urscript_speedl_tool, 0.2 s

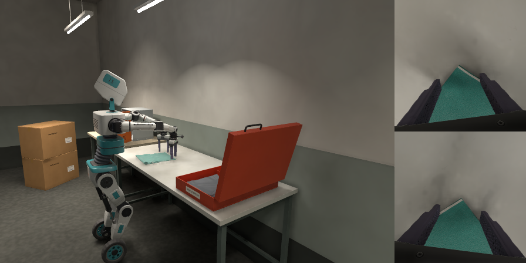R -217 681 2286, 0 100 0, -25 0 -97, 82. L -336 683 2489, -1 100 -1, 97 0 -23, 80. Base. Camera 1512, 0 19 98, 100 -1 0

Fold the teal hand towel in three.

speedl(in_tool([-0.006, -0.003, 0.057, 0.02, 0.04, -0.05]), a=5) # right
rq_move(92) # right
speedl(in_tool([-0.012, 0.000, 0.053, 0.02, 0.04, -0.01]), a=5) # left
rq_move(96) # left
set_base([0.000, 0.000, 0.00])
